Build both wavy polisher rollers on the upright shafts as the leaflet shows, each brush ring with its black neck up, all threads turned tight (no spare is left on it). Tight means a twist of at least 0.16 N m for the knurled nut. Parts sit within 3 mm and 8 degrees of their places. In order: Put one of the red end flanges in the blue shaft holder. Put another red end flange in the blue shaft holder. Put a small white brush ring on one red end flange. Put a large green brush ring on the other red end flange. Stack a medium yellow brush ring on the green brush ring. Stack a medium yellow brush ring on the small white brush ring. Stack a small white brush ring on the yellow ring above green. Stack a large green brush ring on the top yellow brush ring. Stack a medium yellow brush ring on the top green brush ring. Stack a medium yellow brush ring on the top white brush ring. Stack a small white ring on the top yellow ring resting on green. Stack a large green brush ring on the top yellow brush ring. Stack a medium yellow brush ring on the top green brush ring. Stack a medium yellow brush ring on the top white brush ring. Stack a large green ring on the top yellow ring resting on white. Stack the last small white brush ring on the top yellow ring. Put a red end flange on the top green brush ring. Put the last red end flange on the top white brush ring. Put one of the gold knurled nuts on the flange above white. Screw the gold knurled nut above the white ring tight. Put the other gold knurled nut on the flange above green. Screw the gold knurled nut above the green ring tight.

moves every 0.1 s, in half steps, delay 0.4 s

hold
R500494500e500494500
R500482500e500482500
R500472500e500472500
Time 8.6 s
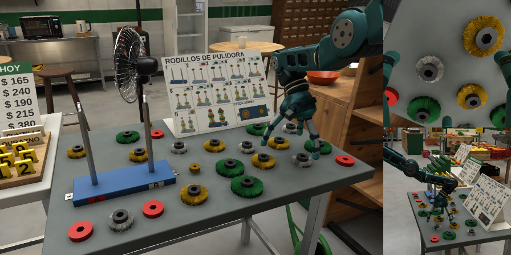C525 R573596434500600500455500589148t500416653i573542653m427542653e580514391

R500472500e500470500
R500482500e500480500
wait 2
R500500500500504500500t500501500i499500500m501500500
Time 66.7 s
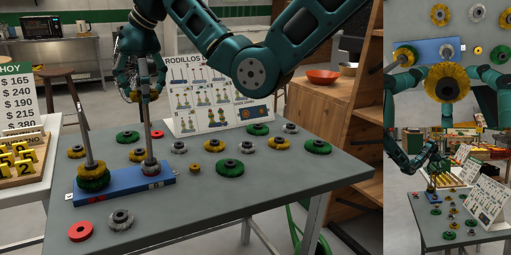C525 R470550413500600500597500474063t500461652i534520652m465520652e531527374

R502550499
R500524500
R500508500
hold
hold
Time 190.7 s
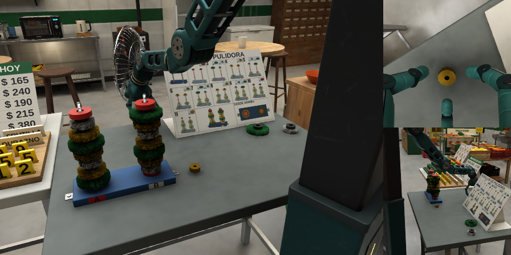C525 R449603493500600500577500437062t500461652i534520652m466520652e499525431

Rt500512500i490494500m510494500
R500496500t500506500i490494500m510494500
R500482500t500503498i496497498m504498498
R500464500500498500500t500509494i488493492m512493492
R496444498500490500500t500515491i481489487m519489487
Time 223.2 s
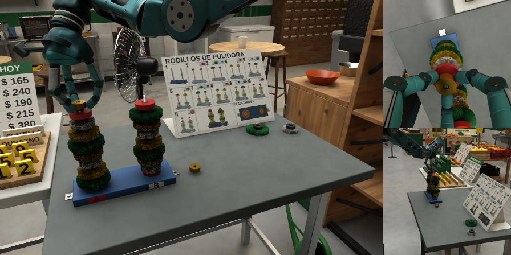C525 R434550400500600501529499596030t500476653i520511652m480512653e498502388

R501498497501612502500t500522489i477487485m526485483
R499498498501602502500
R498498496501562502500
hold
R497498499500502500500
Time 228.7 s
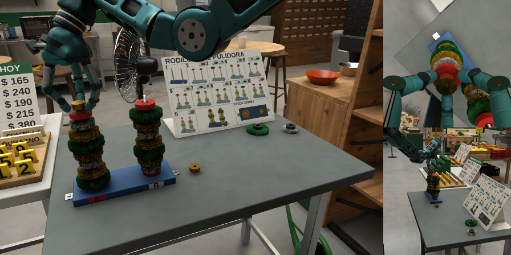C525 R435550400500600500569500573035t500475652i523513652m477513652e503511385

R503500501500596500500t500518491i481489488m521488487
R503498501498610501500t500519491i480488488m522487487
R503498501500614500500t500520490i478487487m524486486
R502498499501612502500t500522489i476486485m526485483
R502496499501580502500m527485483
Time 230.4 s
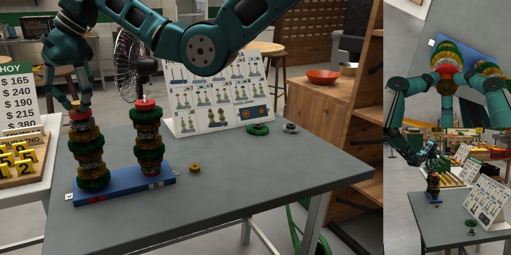C525 R434551400500600500596500527024t500480652i517510651m482511651e507518380

R502494495500586500500t500502499i497498499m503498499
R500494496501564502500t500499500i501500500m499500500
R500494496501516502500t500499500i501501500m499501500
R500496496500458500500t500498499i501500499m498501499
R502500499499412498500t500498500i500500499m498501500
R501500502500392500500t500497500i500500499m498501500
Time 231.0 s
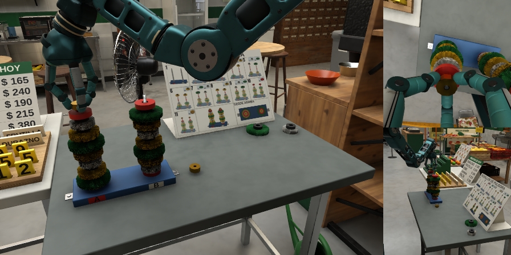C525 R435551400501600500600499504024t500479652i517510651m482511651e508520377

R498498501498396501500t500498500i500500499
R498500501498434501500
R498500501498476501500
hold
hold
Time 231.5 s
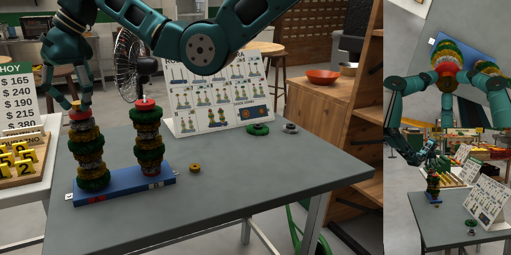C525 R435550399500600501592499538032t500476652i521512651m479512652e507517381

hold
hold
hold
R499502503
Rt500499500i501501501m499501500
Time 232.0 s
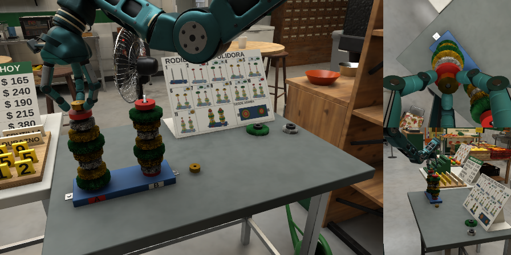C525 R434550399500600500577500564033t500474652i521512651m478512652e505513384

R501502502i502501501
Rt500498501m498501501
Ri502501501
R500500500500486500500t500503501i498499501m502499501
R500500500502444499500t500505500i497498501m504498500
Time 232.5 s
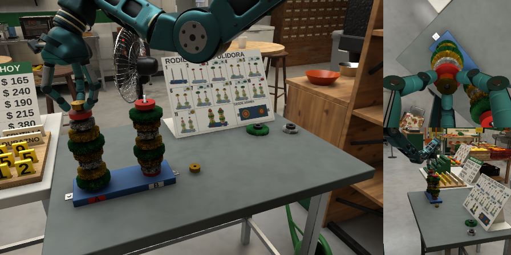C525 R434550400500600500577500563035t500474652i522513651m478513652e505513384

R500498500502408499500t500506500
R498498501500394500500t500505500i495497500m505497500
R498500501498412501500t500507497i492495496m508495496
R500500500498490501500t500515493i482490490m518490490
R503500501500566500500t500520489i477487485m524486484
R503498501500604500500
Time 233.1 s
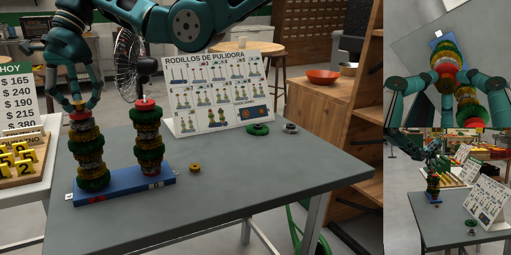C525 R435550400500600501549499587030t500477653i520512653m480512652e501507386

R502498499500612500500t500521489i476486484m526485483
R502496499500614500500
R502496499501608502500t500521489
R501496497501568502500
R501496497501526502500
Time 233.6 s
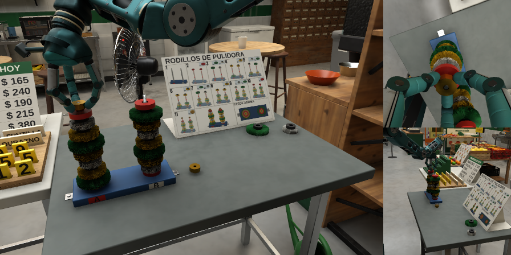C525 R434551400500600500555499583024t500479652i517510651m482510651e502508386

R499496498
hold
R499496498501506502500t500516492i481489489m521488488
R501496497500546500500t500506498i493496497m507496497
R499496498500580500500t500499500i501500500m499500500
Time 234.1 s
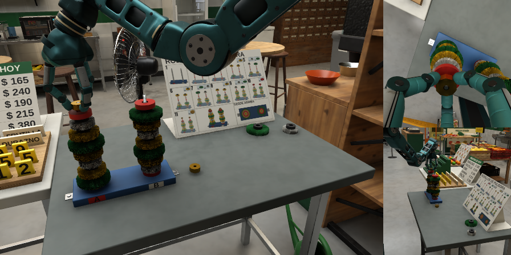C525 R435551400500600500597500526024t500480652i517510651m482510651e507518380

R499496498501560502500t500499500
R499498498501516502500t500498500i501501500m499501500
R500500500502458499500t500498499i501500499m499501499
R501500502501412497500t500497500i502501499m497502500
R501500502499392498500m498501500
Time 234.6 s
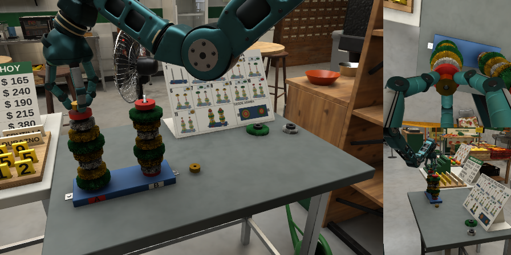C525 R435550400500600499600500496026t500479652i518510652m481511652e508520377

R499500503498396501500
R500500500498434501500t500498500m499500500
R500498500498474501500i502501501
Rt500498500m498501500
Ri502501501
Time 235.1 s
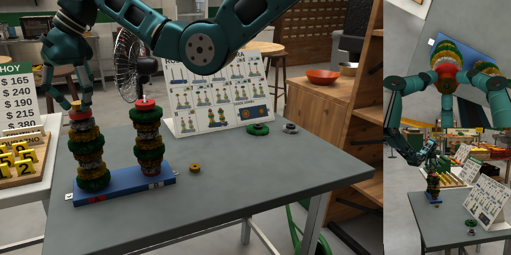C525 R435550400501600501592499538033t500475652i521512651m478513652e506517381

R500500500500494500500t500502501i499500501m501499501
R500502500500456500500t500504501i497498501m503498501
R501502502500414500500t500504500i496498500
R499500503500394500500t500506500i495497500m504497500
R498498501500402500500t500503499i498499499m502499499
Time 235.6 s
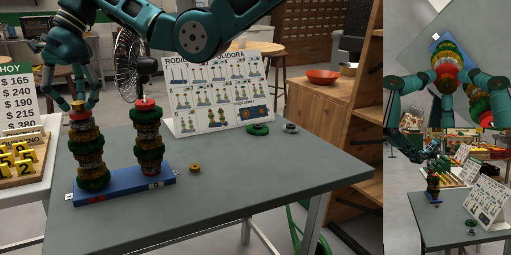C525 R434550400500600500577500564037t500473652i523513652m477514652e504513384

R499498498500472500500t500510496i489494495m511494495
R502498499500556500500t500517491i480488488m521488488
R503500501500600500500t500522488i474485483m528484482
R503498501498612501500t500522488
R502498499500614500500
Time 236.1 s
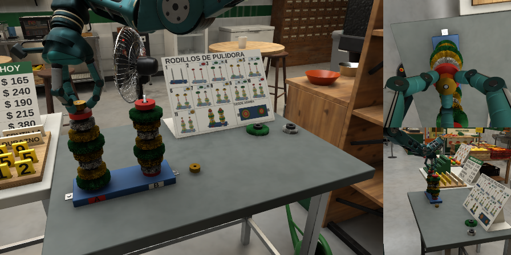C525 R434550400500600500518500598028t500477653i519511653m480512653e497499388

R501498497501610502500
R499496498501576502500
R499496498501532502500
hold
hold
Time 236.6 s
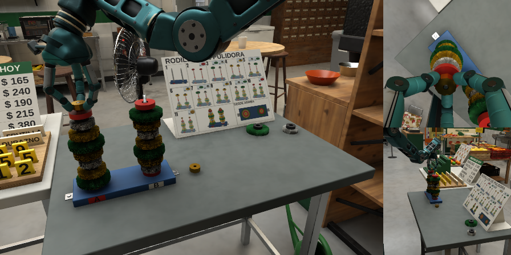C525 R435551400501600500582499557024t500479652i516509651m482510652e505514383

R499498498500544500500t500519491i479488487m523487486
R499498498500584500500t500508496i491495495m510494495
R499496498501564502500t500499500i500500501m500500501
R497498499503516501500t500499500i501500500m499501500
R497498499502456499500t500499500i501501500m499501500
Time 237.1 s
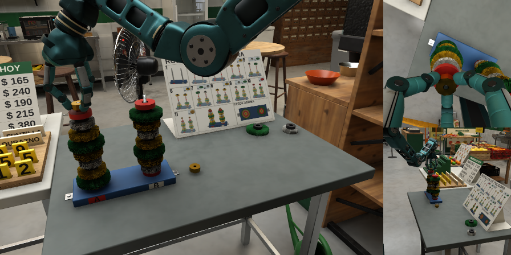C525 R435551400500600500597500526024t500479652i516509651m482510652e507518380

R500500500499412498500t500498500i501501499m499501499
R499502503500392500500t500497500i501501499m497502500
R498500501498396501500t500497500
R500498500498434501500m498501500
R500498500498474501500t500499500i502501500
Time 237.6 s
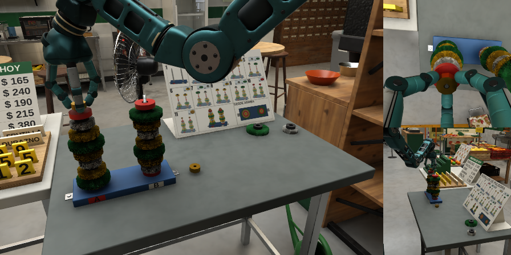C525 R435550400500600500600500499029t500477652i519511652m480511652e508520377

Ri502501501
Ri503502501m499501500
R501500502500494500500t500502500i499500501m502499500
R501500502500456500500t500504500i497498500m503498500
R501500502502414499500i496498500
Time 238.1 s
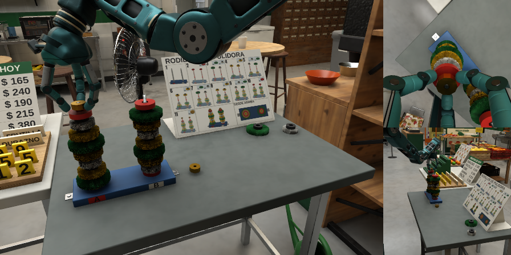C525 R434550400500600500577500564034t500473652i521512651m477513652e505513384

R500500500500394500500t500504500i496498500m503498500
R500500500499402498500t500499500i497498500m503498500
R500498500500474500500t500507497i492495496m509495496
R500498500500554500500t500516493i481489489m519489490
R502502499500600500500t500524488i474485482m528484481
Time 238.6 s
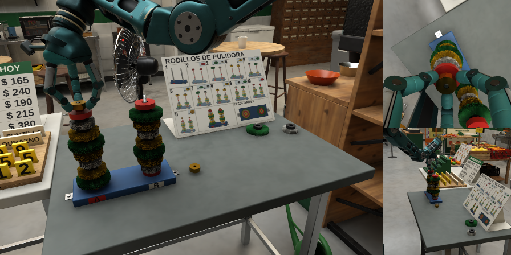C525 R435550400500600501553500585031t500476652i520512652m479512652e501508386

R502500499498612501500m526485482
R501498497501614502500t500522489i476486484m526485483
R499498498501610502500
R499498498501576502500
hold
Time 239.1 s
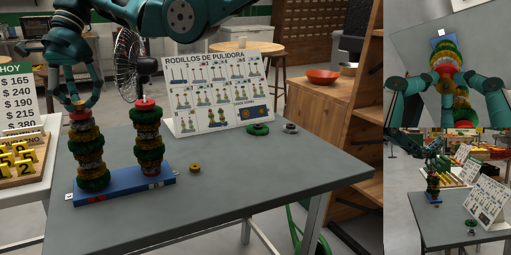C525 R435550400501600500552499585024t500478652i516509651m482510651e501507386

R497498499500506500500
hold
hold
R497498499502544499500t500519491i480488488m522487487
R497498499502584499500t500508497i491495496m510494496
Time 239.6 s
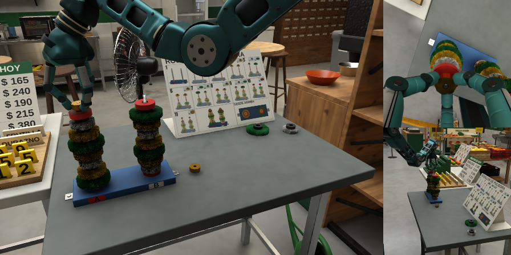C525 R435550400500600500596500526023t500478652i516509651m483510651e508518380

R497498499501564502500t500499500i501500500m500500501
R497498499501514502500t500499500m499500500
R497500499502456499500t500498499i501501499m499501499
R496500502501412497500t500498500i501500499m498501499
R498500501500392500500t500497500i501501499m498501499
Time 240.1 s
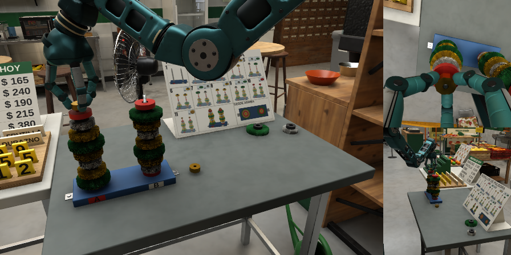C525 R435550400500600499600500496024t500478652i516509651m482510652e508520377

R498500501498396501500t500498500m498501500
R500500500498434501500t500499500
R500498500498474501500t500501500
Rt500501500
hold
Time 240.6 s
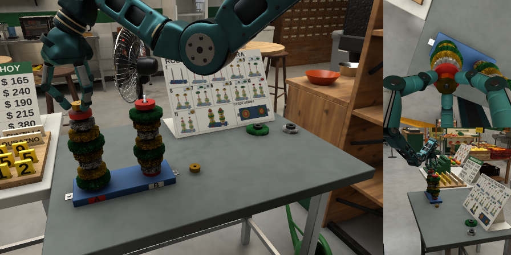C525 R435550400500600500596499528030t500475652i519511651m480512652e507517381

R500500500500494500500t500501501i501500502m500500501
R500500500502456499500t500503501i499499502m502499501
R501500502502414499500t500504501m503498501
R499500503500394500500t500505500i496498500m504498500
R498500501497402499500t500504498i495497498m504498498
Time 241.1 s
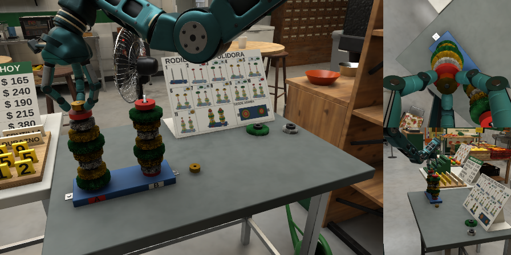C525 R434550400500600500577500564032t500474652i520512651m478512651e505513384

R500500500497472499500t500514494i485491492m515491492
R500498500500554500500t500520489i476486485m525486484
R503498501502600499500t500516492i481489489m521488488
R502498499500612500500t500518491i480489488m522487487
R502498499501614502500t500520490i478487486m524486485
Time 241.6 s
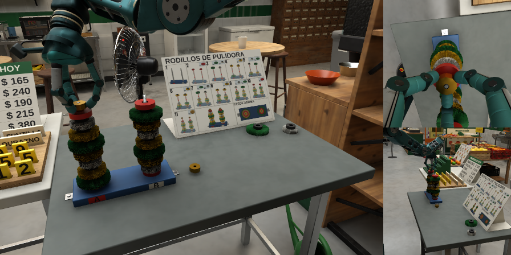C525 R434550400500600500518500598028t500477653i518510653m480512653e497499388

R502498499501610502500t500522488i475486483m527484482
R499496498501576502500
R499496498501532502500
hold
Rt500521490i476487485m525485484
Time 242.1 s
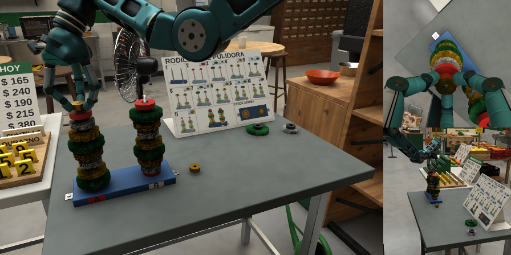C525 R435551400501600500582499557024t500479652i516509651m482511652e505514383

R499496498500502500500t500514494i484491491m517490491
R499498498500536500500t500506498i493496497m508495497
R499498498500578500500t500500499i500500501m500500501
R499498498500568500500t500499500i501500500m499500500
R497498499500526500500t500499499i501501499m499501499
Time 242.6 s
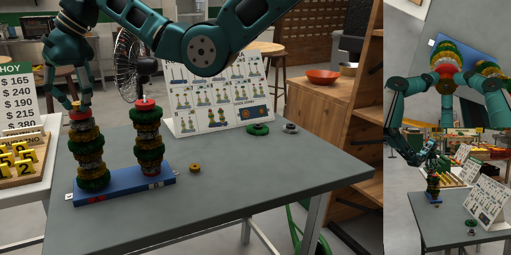C525 R435551400500600500597500526024t500479652i516509651m482511651e508518380

R498500501502468499500t500498500i501501499m499501499
R501502502502418499500t500497500i501501499m498501499
R501502502500394500500t500498500
R501500502498392501500
R500500500498426501500t500499500i503501500
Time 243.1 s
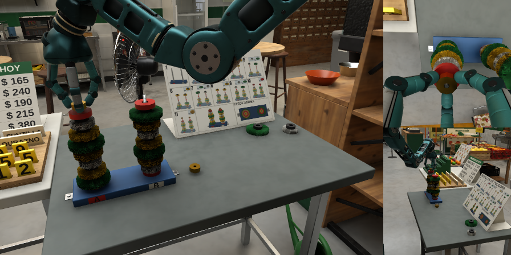C525 R435550400500600500599500486029t500477652i519511653m480512653e508520376

R500498500498468501500m499501501
R499500498t500498501i503502501
R500500500
R500500500500498500500t500500501i500500501m501500501
R501500502502464499500t500505500i496498500m504498500
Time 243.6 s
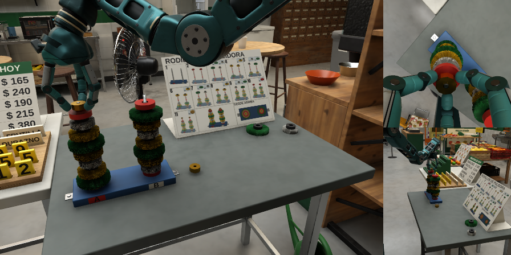C525 R435550400500600500581500558033t500475652i520512652m478513651e505514383

R501500502502420499500m505497500
R499500503499398498500t500506500i495497500m505497500
R498500501499396498500t500502499i498499499m502499499
R500498500498456501500t500511495i489493494m512493493
R502498499500540500500t500519490i479488487m522487486
